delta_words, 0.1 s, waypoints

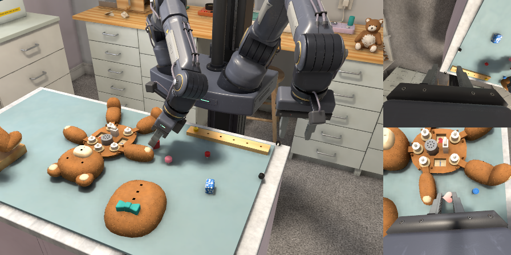R -107 575 788, -47 87 16, 31 0 95, 23. L 239 441 630, 4 97 26, -99 0 15, 46. Base. Camera 625, 0 56 83, 100 0 0

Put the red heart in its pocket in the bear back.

R left 1 up 18 away 1 tipaway 0 close 23 L right 1 up 1 near 1 B500499500
